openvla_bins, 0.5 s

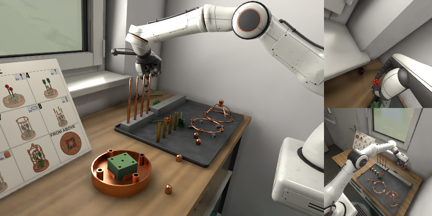R -73 -108 1124, 10 88 46, 10 -47 88, 11, tips 21 43 177, 22 88 179, 9 63 94, -14 59 83, -30 58 75. Base. Camera 412, 11 -93 -36

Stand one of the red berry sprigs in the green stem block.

105 87 45 164 118 156 0 129 132 127 129 123 127 128 129 125 128 129 125 127 129 126 128 128 128
